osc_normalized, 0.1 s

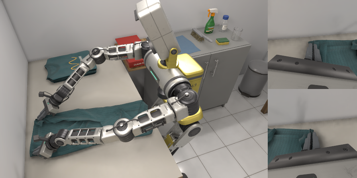R 727 -175 812, 78 12 -62, 15 -99 0, 5. L 752 47 812, 73 -29 -61, -36 -93 0, 4. Base. Camera 480 738 1748, -24 -69 -68, -94 34 -1

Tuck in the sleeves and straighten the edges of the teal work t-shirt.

[-0.001, 0.001, -0.009, 0.000, 0.000, 0.000, 0.93, 0.000, 0.002, -0.009, 0.000, 0.000, 0.000, 1.00, 0.000, 0.000, 0.000]
